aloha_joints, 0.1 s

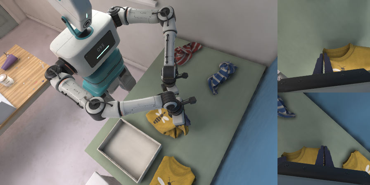R joints 89 7 -94 51 -95 67 11, 670 -33 142, 31 14 -94, 56 -83 6, 3. L joints 95 18 -112 83 98 -71 -63, 501 78 83, 0 0 -100, 82 -58 0, 6. Torso joints 373. Base. Camera 770 -321 1004, -43 30 -85, 80 57 -20
[1.662, 0.320, -1.948, 1.441, 1.711, -1.236, -1.106, 0.05, 1.545, 0.129, -1.646, 0.891, -1.663, 1.166, 0.186, 0.03, 0.373, 0.000, 0.000, 0.000]

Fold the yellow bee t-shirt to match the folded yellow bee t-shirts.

[1.683, 0.334, -1.934, 1.466, 1.719, -1.253, -1.110, 0.06, 1.558, 0.152, -1.644, 0.931, -1.664, 1.177, 0.217, 0.01, 0.373, 0.000, 0.000, 0.000]
